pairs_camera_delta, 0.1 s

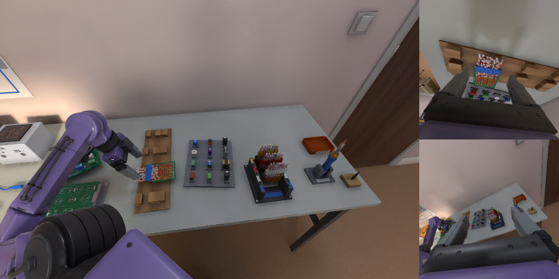R 360 59 170, -18 -42 89, 95 16 27, 94. L -254 89 642, 35 60 72, -18 -71 68, 85. Base. Head 35 46. Camera 609, 0 -69 -72

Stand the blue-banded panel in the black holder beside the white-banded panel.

R: position x=+0 y=+0 z=+0 | L: position x=+0 y=+0 z=+0 rotation rx=+0.1 ry=-0.1 rz=-0.2 | base forward=+0 left=+0 turn_left=+0.0 | head pan=-0.1 tilt=+0.0
